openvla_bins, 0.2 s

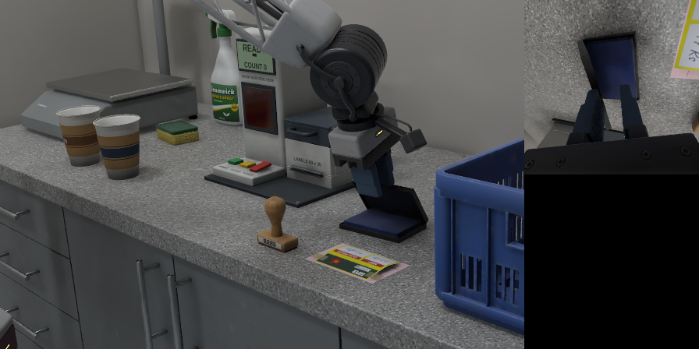R 167 11 1235, 25 85 46, -64 50 -57, 22. Camera 463, -7 -95 -29

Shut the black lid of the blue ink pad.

123 134 124 129 129 126 60
